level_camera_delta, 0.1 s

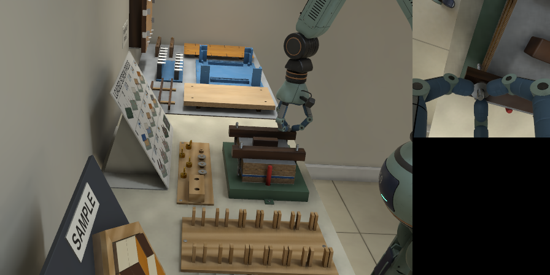R 276 566 1408, -3 100 -2, -99 -3 15, 18, tips 0 -18 132, 14 8 133, -15 8 132. Base. Camera 671, 3 40 92, 100 -7 0

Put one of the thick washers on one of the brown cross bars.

R500500500500500500499t500499500i501501500m499501500
